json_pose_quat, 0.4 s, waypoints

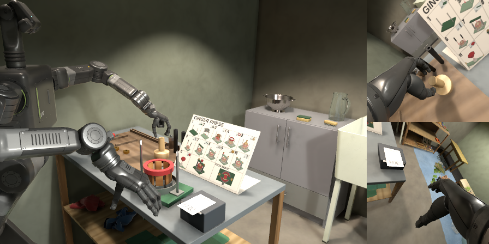R 401 -404 990, 0 0 -100, 99 -17 0, 96, tips 15 -12 123, 21 106 124, 4 106 125, -13 107 122, -28 104 102. L 515 355 937, 0 0 -100, -91 -41 0, 46, tips 15 -16 124, 24 -77 126, 6 -77 125, -10 -40 67, -22 -39 60. Base. Camera 435 -1117 1434, 13 95 -28, 99 -13 1
{"right": {"position": [0.401, -0.404, 0.990], "rotation": [0.001, -0.765, -0.644, 0.000], "gripper": 0.096, "thumb": [0.015, -0.012, 0.123], "index": [0.021, 0.106, 0.124], "middle": [0.004, 0.106, 0.125], "ring": [-0.013, 0.107, 0.122], "little": [-0.028, 0.104, 0.102]}, "left": {"position": [0.515, 0.355, 0.937], "rotation": [0.000, -0.840, 0.543, -0.002], "gripper": 0.046, "thumb": [0.015, -0.016, 0.124], "index": [0.024, -0.077, 0.126], "middle": [0.006, -0.077, 0.125], "ring": [-0.010, -0.040, 0.067], "little": [-0.022, -0.039, 0.060]}, "base": [0.000, 0.000, 0.000]}

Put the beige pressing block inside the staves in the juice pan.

{"left": {"position": [0.516, 0.354, 0.908], "rotation": [0.000, -0.837, 0.547, -0.002], "gripper": 0.047, "index": [0.024, -0.078, 0.126], "middle": [0.006, -0.078, 0.125], "little": [-0.021, -0.039, 0.059]}}
